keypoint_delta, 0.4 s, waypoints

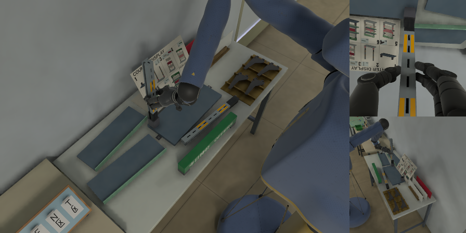R -113 1117 916, -62 60 50, -62 0 -78, 28, tips 0 -25 176, 15 26 178, -15 26 178. Base. Camera 1399, -1 81 58, 100 1 0

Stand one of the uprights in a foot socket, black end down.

R500540508491500489509500511t500523491i500482493m500482493 B500500500
